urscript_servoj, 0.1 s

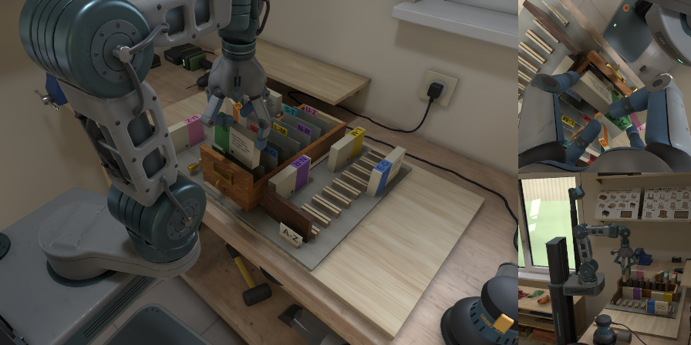R joints 66 -65 -15 114 -22 79 -61, 382 -111 198, 2 7 -100, 16 98 7, 120, tips 0 -69 158, 21 0 124, 0 70 159, -21 0 124. Torso joints 576. Base. Camera -105 -494 604, 63 42 -65, 57 -82 2
servoj([1.1549, -1.1350, -0.2599, 1.9969, -0.3772, 1.3762, -1.0595])
rq_move(65)
set_thumb([0.000, -0.069, 0.158])
set_index([0.021, 0.000, 0.124])
set_middle([0.000, 0.070, 0.159])
set_ring([-0.021, 0.000, 0.124])
set_torso([0.576])
set_base([0.000, 0.000, 0.0000])

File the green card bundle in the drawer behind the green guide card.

servoj([1.1448, -1.1560, -0.2597, 2.0753, -0.2644, 1.3056, -1.1407])
rq_move(88)
set_thumb([0.000, -0.056, 0.159])
set_index([0.021, 0.000, 0.125])
set_middle([0.000, 0.052, 0.160])
set_ring([-0.021, 0.000, 0.125])
set_base([0.000, 0.000, -0.0002])
